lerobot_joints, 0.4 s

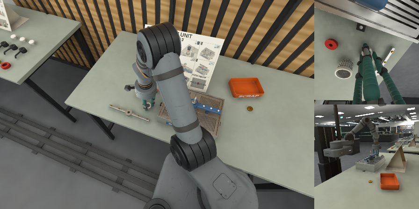R joints -60 13 42 114 -7 27 71, 373 388 836, 0 0 -100, -50 -86 0, 35. Torso joints 763. Base. Camera 1 191 1580, 46 18 -87, 35 -94 0
{"j1.pos": -60.0, "j2.pos": 12.7, "j3.pos": 41.9, "j4.pos": 114.3, "j5.pos": -7.3, "j6.pos": 27.3, "j7.pos": 70.8, "grip.pos": 27, "t1.pos": 763.0, "forward.pos": 0.0, "left.pos": 0.0, "turn_left.pos": 0.0}

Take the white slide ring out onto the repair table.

{"j1.pos": -59.9, "j2.pos": 12.8, "j3.pos": 41.9, "j4.pos": 114.7, "j5.pos": -7.2, "j6.pos": 26.9, "j7.pos": 70.7, "grip.pos": 50, "t1.pos": 762.7, "forward.pos": 0.0, "left.pos": 0.2, "turn_left.pos": 0.0}
